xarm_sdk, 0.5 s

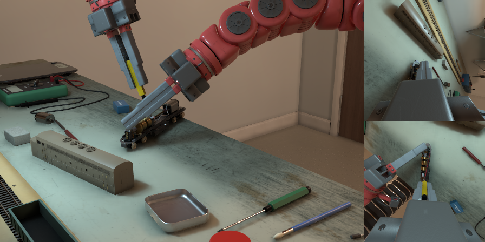R 596 -258 946, -16 32 -93, 45 -82 -36, 10. L 655 -185 899, 79 -23 -57, 43 -45 78, 0. Camera 991 447 1140, -54 -78 -32, -82 58 -3
right.set_servo_cartesian([596.1, -257.5, 945.7, -159.1, -0.6, 28.8])
right.set_gripper_position(105)
left.set_servo_cartesian([654.9, -185.4, 899.4, 126.1, -14.8, 63.4])
left.set_gripper_position(0)

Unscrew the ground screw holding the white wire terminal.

right.set_servo_cartesian([595.5, -257.7, 942.9, -159.1, -0.6, 28.7])
right.set_gripper_position(6)
left.set_servo_cartesian([654.6, -185.3, 897.0, 126.4, -14.8, 63.3])
